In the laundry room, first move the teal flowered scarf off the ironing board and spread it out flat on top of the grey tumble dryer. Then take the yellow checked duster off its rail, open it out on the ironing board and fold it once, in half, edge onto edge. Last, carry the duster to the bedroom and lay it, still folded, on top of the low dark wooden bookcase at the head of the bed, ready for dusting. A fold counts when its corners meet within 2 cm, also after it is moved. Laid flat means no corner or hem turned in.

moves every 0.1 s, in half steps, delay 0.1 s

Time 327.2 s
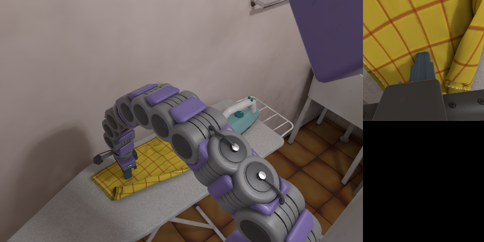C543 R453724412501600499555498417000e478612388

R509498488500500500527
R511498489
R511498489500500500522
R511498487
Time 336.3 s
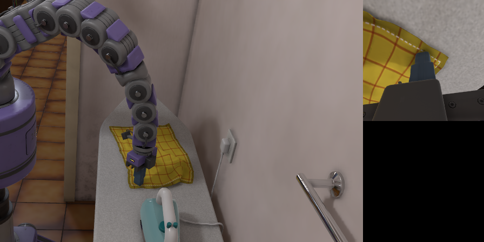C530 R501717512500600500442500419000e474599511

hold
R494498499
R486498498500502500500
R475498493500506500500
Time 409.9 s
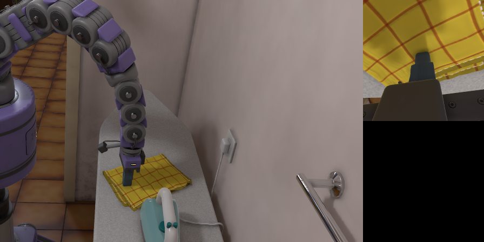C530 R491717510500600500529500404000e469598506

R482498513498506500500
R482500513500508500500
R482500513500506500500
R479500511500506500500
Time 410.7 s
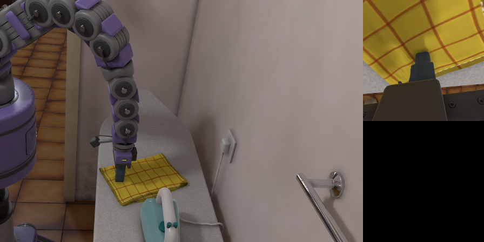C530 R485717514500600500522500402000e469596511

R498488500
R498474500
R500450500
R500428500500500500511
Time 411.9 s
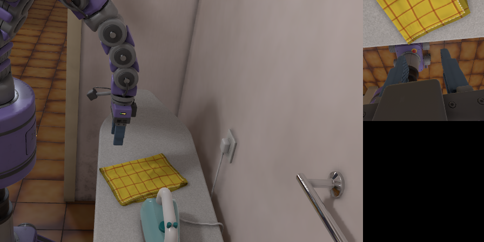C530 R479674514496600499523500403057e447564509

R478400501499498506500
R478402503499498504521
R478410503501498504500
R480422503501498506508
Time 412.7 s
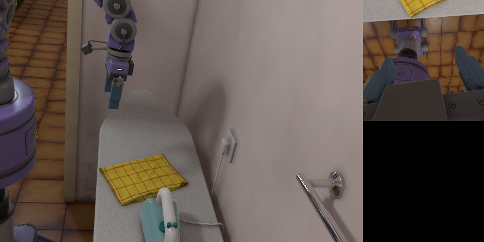C530 R473643514492600498526500403094e430545510

hold
hold
hold
R506506499500498500500
R516518496502496500493
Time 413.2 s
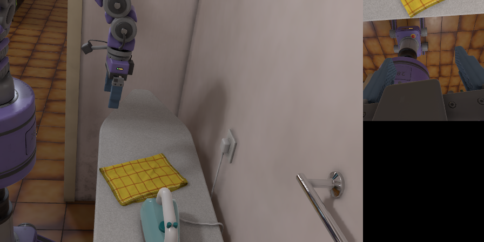C530 R473643514492600498526500404094e430545510

R529536494502494500500
R543552490502490498488
R555564487501488496500
R559572486503486495493
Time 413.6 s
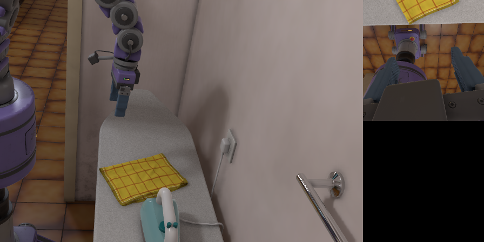C530 R479650513492600499531501405080e438550509

R561574486503486495500
R561574486503486495493
R561574486503486495500
R561576486501486496493
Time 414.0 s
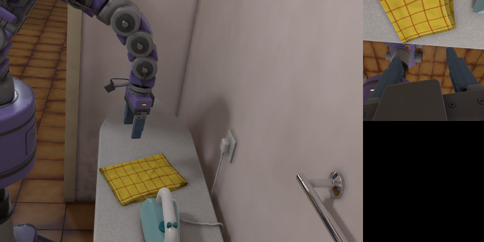C530 R492667510494600501541503409065e452563506

R563576487501484496500
R563576487503486495493
R561574488503486494500
R559572488501486494497
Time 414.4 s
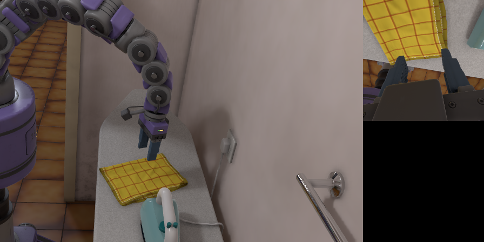C530 R506684506494600503550505414051e466580506

R543570492501488496500
R532564496501492496500
R518556498
R508554499
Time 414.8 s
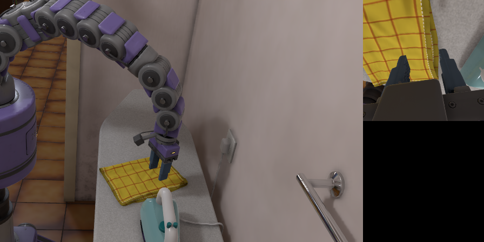C530 R516700504496600504557506418048e475595509

R502554502
R498554502
R496544503
R498528500
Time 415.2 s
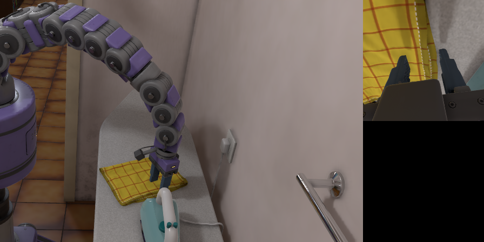C530 R517712504497600504557505418048e479605511

R498510500
hold
hold
hold
R498500502
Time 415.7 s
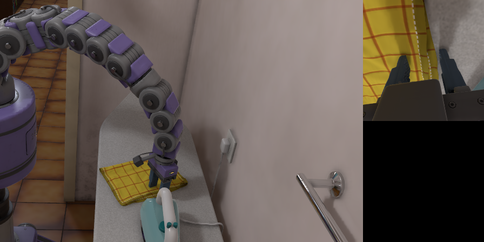C530 R517716504497600504557505418048e480608511

hold
R498502502
hold
R496502501
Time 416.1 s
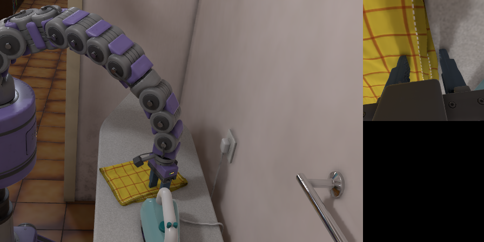C530 R517717504497600504557505418048e480609511

R496502501
R498502500
R498502500
hold
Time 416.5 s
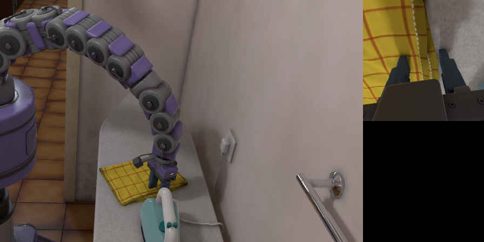C530 R517718504497600504557505418048e480609511

R498502502500500500493
R496502503
R493502507500500500487
R491502509
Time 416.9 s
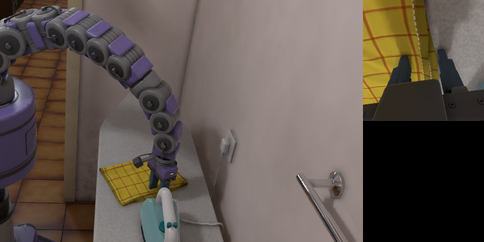C530 R517718504498600503557504418042e480609511

R493502509502500500493
R493500509
R493502507500500500492
R493500509
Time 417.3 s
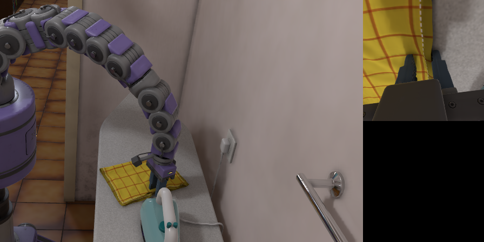C530 R516718505498600504557505418027e480609512

R495502507500500500493
R495500507
R495500505500500498494
R495500507
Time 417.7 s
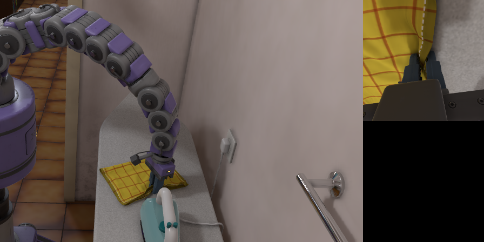C530 R515718507497600504557505418013e479608512

R495500507
R495500507
R493500509
hold
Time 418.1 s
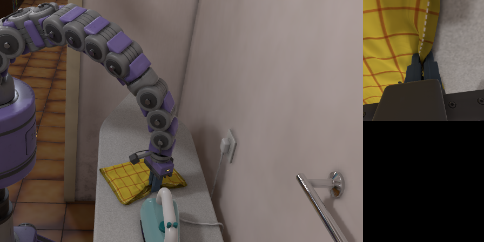C530 R514718508498600504558505418008e479607512

hold
hold
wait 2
R498492502
R496486503
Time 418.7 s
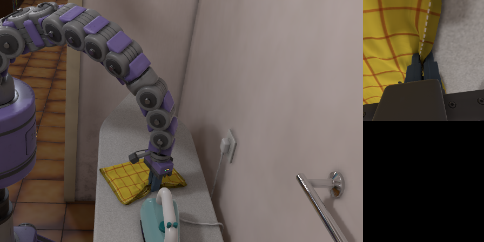C530 R514717509498600504558505418007e478607512

R496482503500500500495
R496478503
R496472503
R496468503
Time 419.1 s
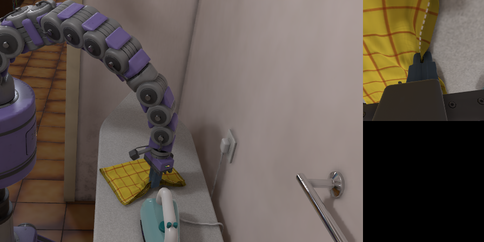C530 R514714509498600504558505418003e478604512

R496468503
R498472502
R498480502
hold
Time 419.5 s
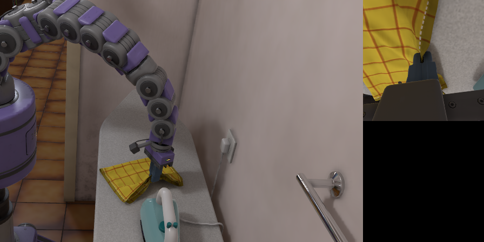C530 R513708509498600504558505418003e476599511

hold
hold
hold
R495488505
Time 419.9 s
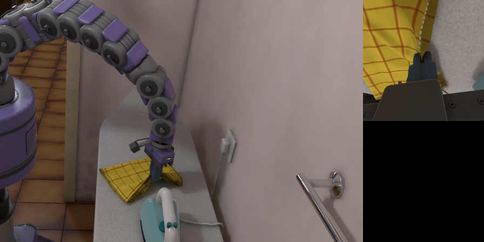C530 R513708510497600504558505418003e476599511

R491478509
R484464518498500500500
R479456527
R475452536498500498500
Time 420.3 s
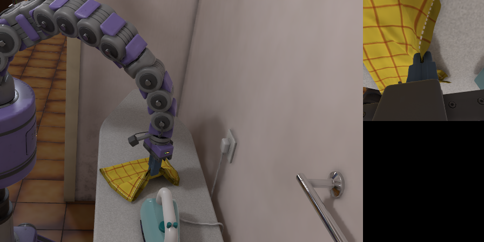C530 R511703512498600503558504418003e474595511

R471452538498500498500
R471454538498500498500
R473456538498500498500
R478466529498500500500
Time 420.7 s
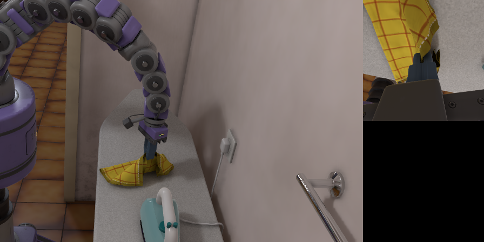C530 R506693520500600501558501418003e469584515

R483478521498500500500
R493486509
hold
hold
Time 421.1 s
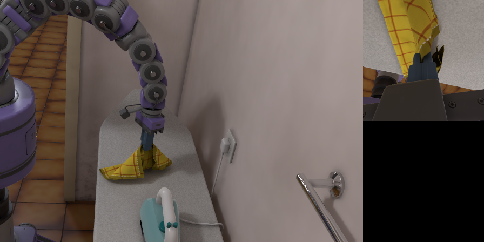C530 R503689524500600500558500418003e466579518

hold
hold
R493488507
R486478516
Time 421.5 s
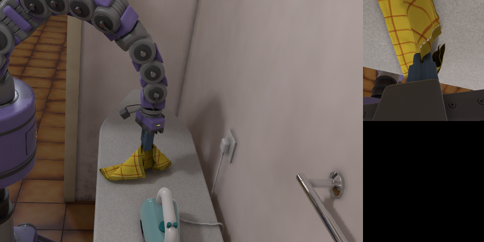C530 R503689524500600500558500418003e466579518

R477462527
R471450536
R471434538
R474422534
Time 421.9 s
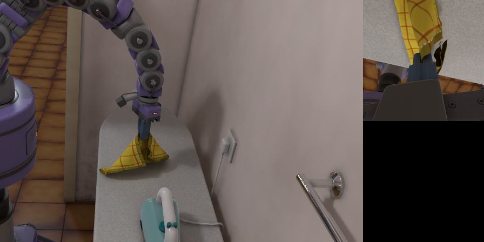C530 R499681530500600499558499418003e462572521

R479412525
R486404516
R483402506
R478408499500504500500
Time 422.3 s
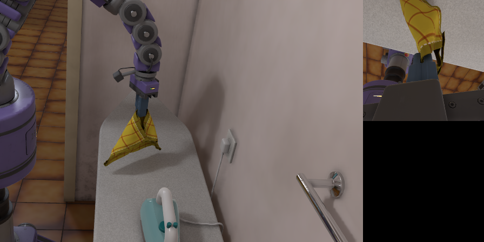C530 R495659535500600500558499418003e450556524

R477428495500516502500
R481452491500528502500
R482464488500534502500
R480464487500536500500
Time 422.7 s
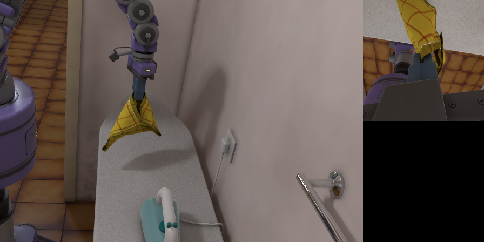C530 R491648533500600500545500411003e444550524

R478466485500536500500
R477468481500536500500
R475468479500536500500
R473468479500536500500
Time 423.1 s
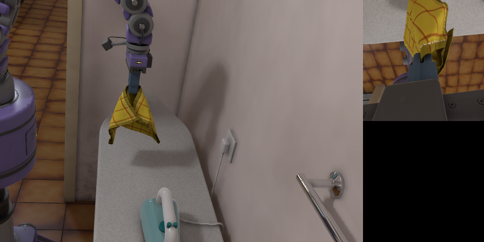C530 R487642529500600500520500402003e439545523

R475468479500536500500e472484486
R475468479500536500500e472484486
R475468477500536500500e473482494
R475468477500536500500
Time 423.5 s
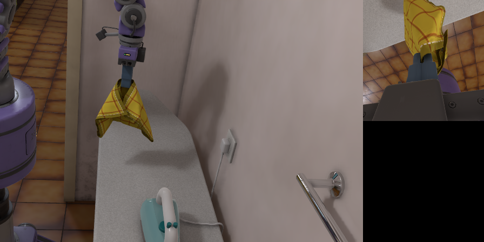C530 R481635525500600500493500400003e432541520

R475468479500536500500
R475468479500536500500
R477470481500534500500
R479474483500530500500
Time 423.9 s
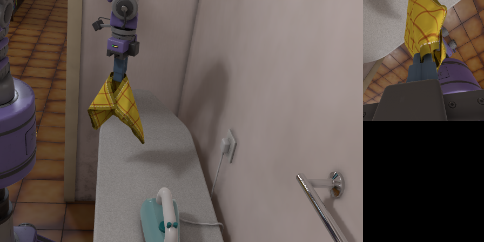C530 R477629520500600500466500406003e425537520

R484482488500520500500
R489488493500512500500
R494492497
R498496498500502500500
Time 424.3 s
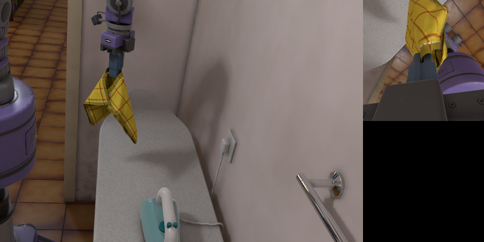C530 R474626518500600500454500411003e421534520

R498498500
hold
hold
E511498
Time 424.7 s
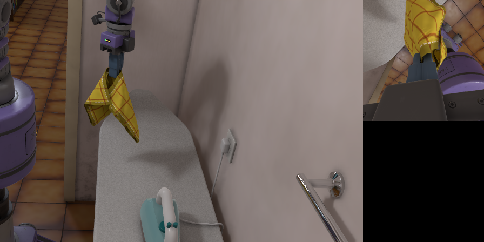C530 R474626518500600500454500411003e421534520

E533493
E564488
E595482
E622477
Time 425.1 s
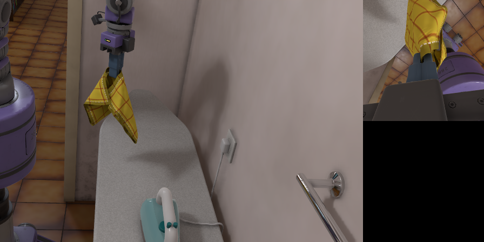C530 R474626518500600500454500411003e421534520

E643473
E657470
E662469
E658470
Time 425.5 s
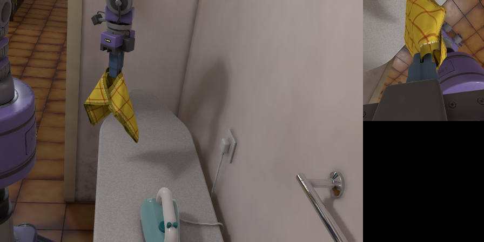C530 R474626518500600500454500411003e421534520

E646472
E626476
E600481
E568488
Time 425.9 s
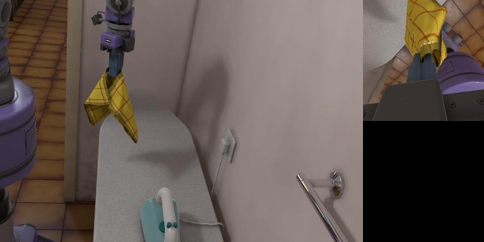C530 R474626518500600500454500411003e421534520

hold
hold
hold
hold
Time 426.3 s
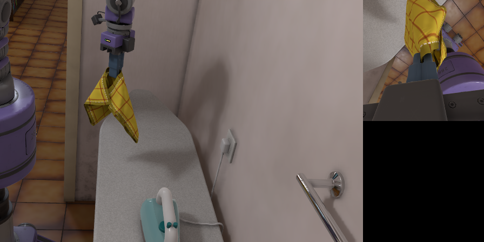C530 R474626518500600500454500411003e421534520

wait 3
E494500
E477502
E449506
E416511
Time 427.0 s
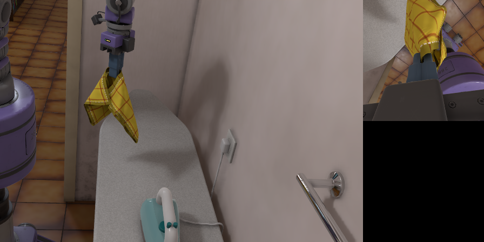C530 R474626518500600500454500411003e421534520

E386514
E363517
E348519
E344520
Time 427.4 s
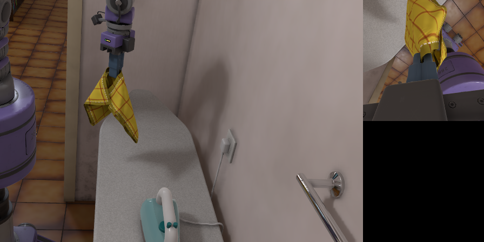C530 R474626518500600500454500411003e421534520

E349519
E364517
E387514
E418510
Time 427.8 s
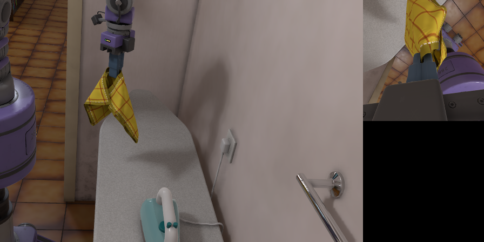C530 R474626518500600500454500411003e421534520

hold
hold
hold
hold
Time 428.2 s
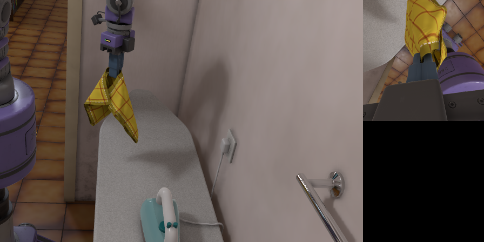C530 R474626518500600500454500411003e421534520

hold
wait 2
B500500501
B499501506
B497502515
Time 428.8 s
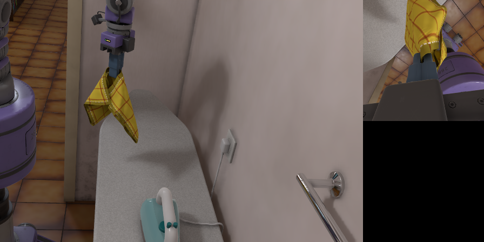C530 R474626518500600500454500411003e421534520

B496504526
B494506536
B493507545
B491508554
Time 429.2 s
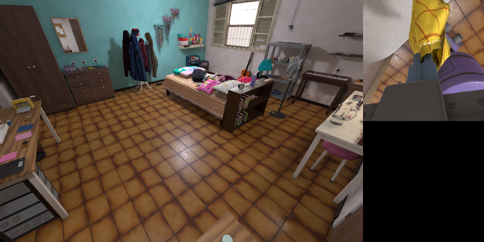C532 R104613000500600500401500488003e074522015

B490509562
B489510568
B488511574
B487512577
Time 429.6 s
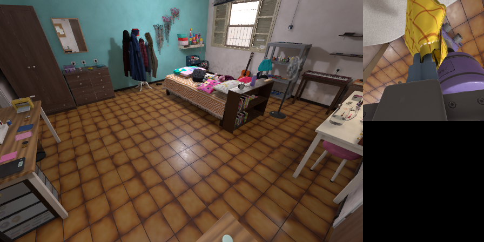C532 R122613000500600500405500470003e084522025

B486512579
B486512580
B486511580
B487511578
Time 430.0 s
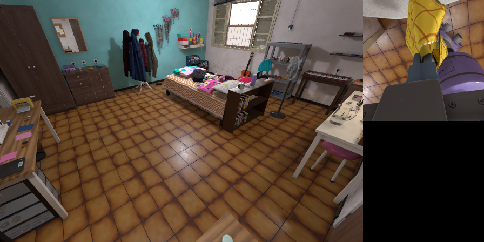C532 R139613014500600499415500448003e093522040

B488511575
B488511571
B489510565
B490508558
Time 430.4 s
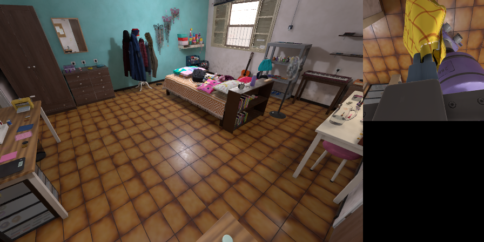C532 R149613041500600499428500430003e099522057

B492507550
B493506541
B495505531
B497503521
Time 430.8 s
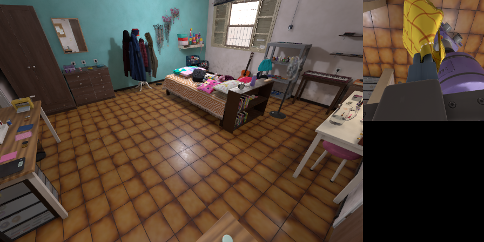C532 R152613059500600499439500421003e101522068

B499502511
B501502507
B504505512
B508510524
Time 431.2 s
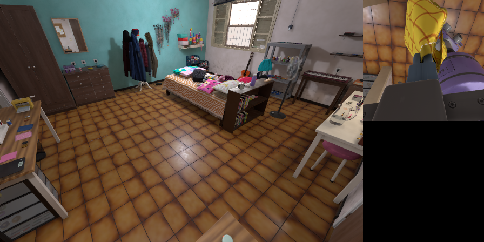C532 R153613063500600500442500419003e101522071

B511516537
B515520548
B518524558
B520527566
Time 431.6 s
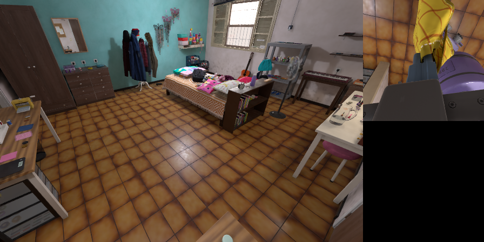C532 R162613082500600500452500412003e108522083

B521530572
B522531575
B522532577
B522531577
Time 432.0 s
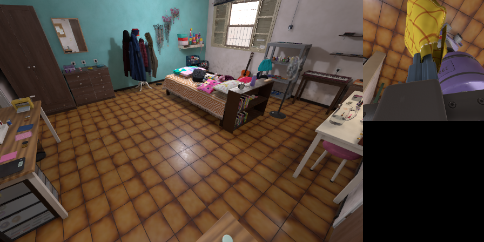C532 R170613121500600500472500404003e117522109

B522530574
B520528569
B518525561
B516522553
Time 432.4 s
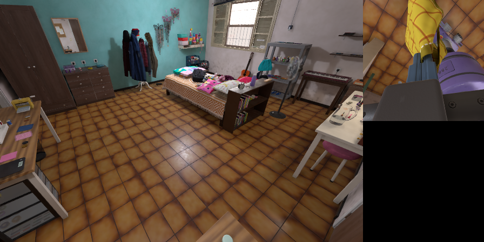C532 R171613160500600500493500400003e122522137

B513517542
B509512531
B505507518
R502498489502500501500 B503503507
